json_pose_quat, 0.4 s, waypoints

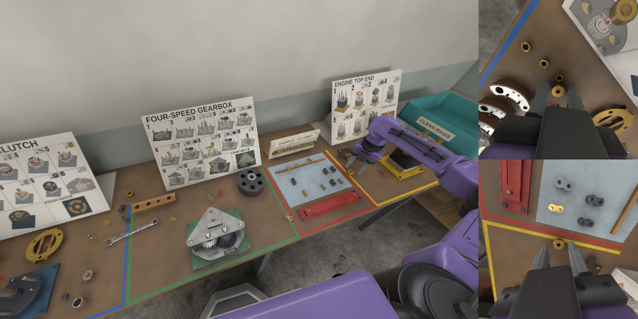R 460 -607 44, -1 0 -100, 87 50 -1, 39. L 411 703 16, 0 0 -100, 64 -77 0, 38. Base. Camera 126 -19 629, 64 -16 -75, -24 -97 0
{"right": {"position": [0.460, -0.607, 0.044], "rotation": [0.004, -0.500, -0.866, 0.001], "gripper": 0.039}, "left": {"position": [0.411, 0.703, 0.016], "rotation": [0.000, 0.940, 0.340, 0.001], "gripper": 0.038}, "base": [0.000, 0.000, 0.000]}

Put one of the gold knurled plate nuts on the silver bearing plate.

{"right": {"rotation": [0.003, -0.500, -0.866, 0.001]}, "left": {"position": [0.411, 0.704, 0.016], "rotation": [0.000, 0.939, 0.344, 0.001], "gripper": 0.000}}
